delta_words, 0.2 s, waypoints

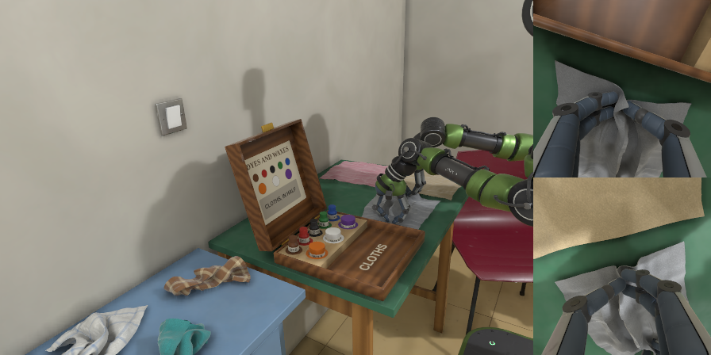R 457 544 1206, 0 100 0, 63 0 -77, 0, tips 0 -4 142, 12 8 145, -12 6 145. L 341 563 1051, 2 100 -1, -89 2 45, 7, tips 0 9 140, 12 -14 143, -12 -16 143. Base. Camera 1357, -3 34 94, 100 10 0

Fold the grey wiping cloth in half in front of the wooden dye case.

R away 1 tipnear 1 tipright 1t500512494i500487494m500489495 L left 1 down 2 tipleft 1 open 25t500517506i500489504m500492504 B500500500
